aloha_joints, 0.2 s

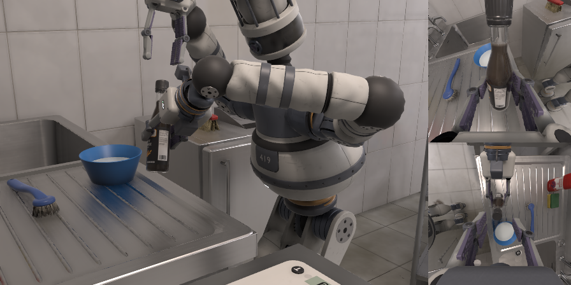R joints 158 -7 94 37 120 109 151, 406 50 297, 23 17 -96, 97 -13 21, 52. L joints 138 51 75 92 -29 -64 108, 441 94 140, 2 -81 -59, -96 14 -22, 45. Torso joints 399. Camera 855 912 379, -53 -80 -27, -83 56 -1
[2.413, 0.886, 1.309, 1.600, -0.500, -1.109, 1.878, 0.37, 2.750, -0.120, 1.636, 0.654, 2.099, 1.896, 2.638, 0.43, 0.399]

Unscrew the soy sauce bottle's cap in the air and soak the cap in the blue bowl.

[2.353, 0.900, 1.345, 1.604, -0.412, -1.057, 1.834, 0.29, 2.748, -0.139, 1.630, 0.622, 2.096, 1.903, 2.638, 0.43, 0.399]
